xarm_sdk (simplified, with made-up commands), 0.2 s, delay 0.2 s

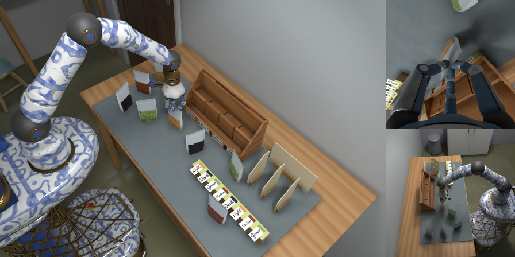R 557 -80 137, 0 0 -100, 99 12 0, 0, tips 0 -10 147, 6 4 146, -6 4 146. Base. Camera 51 -760 1078, 41 46 -79, 74 -67 0
arm.set_servo_cartesian([557.3, -79.7, 137.2, 180.0, 0.2, 97.0])
arm.set_gripper_position(3)
arm.move_thumb(0.0, -9.8, 146.5)
arm.move_index(6.2, 4.1, 146.2)
arm.move_middle(-6.2, 4.2, 146.4)
base.move(0.0, 0.0, 0.0)

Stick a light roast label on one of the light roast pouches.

arm.set_servo_cartesian([557.3, -79.7, 137.3, 180.0, 0.2, 97.0])
arm.set_gripper_position(0)
arm.move_thumb(0.0, 1.5, 140.2)
arm.move_index(-6.8, -3.9, 137.2)
arm.move_middle(7.1, -4.8, 137.2)
